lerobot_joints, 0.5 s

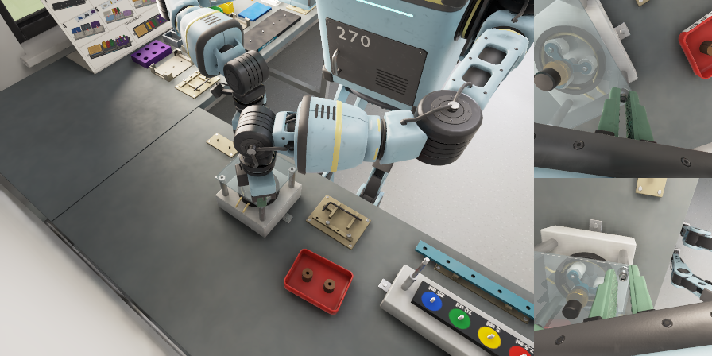R joints 110 35 -98 112 -93 82 146, 432 -130 138, 0 0 -100, -93 -36 0, 15. L joints 104 4 -89 65 84 -88 -161, 553 -11 138, 0 0 -100, 68 74 0, 9. Torso joints 456. Base. Camera 872 272 781, -46 -38 -80, -60 80 -3
{"right_j1.pos": 110.2, "right_j2.pos": 35.2, "right_j3.pos": -98.3, "right_j4.pos": 112.3, "right_j5.pos": -93.4, "right_j6.pos": 82.3, "right_j7.pos": 146.3, "right_grip.pos": 14, "left_j1.pos": 104.5, "left_j2.pos": 4.0, "left_j3.pos": -89.2, "left_j4.pos": 65.2, "left_j5.pos": 84.4, "left_j6.pos": -87.6, "left_j7.pos": -161.3, "left_grip.pos": 8, "t1.pos": 456.5, "forward.pos": 0.0, "left.pos": 0.0, "turn_left.pos": 0.0}

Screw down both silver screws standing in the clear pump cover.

{"right_j1.pos": 110.2, "right_j2.pos": 35.3, "right_j3.pos": -98.1, "right_j4.pos": 112.3, "right_j5.pos": -93.3, "right_j6.pos": 82.5, "right_j7.pos": 129.8, "right_grip.pos": 14, "left_j1.pos": 103.9, "left_j2.pos": 4.0, "left_j3.pos": -88.1, "left_j4.pos": 65.4, "left_j5.pos": 83.6, "left_j6.pos": -88.4, "left_j7.pos": -144.3, "left_grip.pos": 15, "t1.pos": 456.5, "forward.pos": 0.1, "left.pos": 0.1, "turn_left.pos": 0.0}
